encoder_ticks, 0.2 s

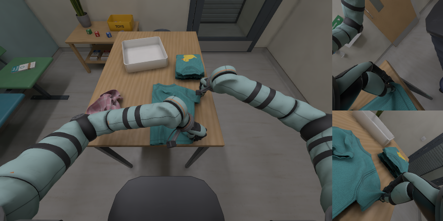R joints 56 52 -49 108 64 -91 84, 551 -174 853, 0 -3 -100, 100 8 0, 0, tips 13 33 105, 18 42 105, 3 39 106. L joints 60 19 -61 112 80 -84 26, 327 -111 844, 0 1 -100, 0 100 1, 0, tips 12 -31 105, 18 -42 105, 3 -38 105. Torso joints 210. Base. Head 0 48. Camera 156 -1 1318, 54 0 -84, 0 -100 0
2681,2634,1495,3279,2774,1011,3000,0,13,33,105,18,42,105,3,39,106,2733,2265,1355,3323,2956,1087,2343,0,12,-31,105,18,-42,105,3,-38,105,210,0,0,2048,2049,2593

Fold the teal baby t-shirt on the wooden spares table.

2712,2621,1484,3268,2789,964,3010,0,18,70,83,15,17,91,5,26,98,2739,2266,1358,3324,2963,1084,2346,0,17,-67,84,15,-19,92,5,-26,97,210,0,0,2048,2049,2593
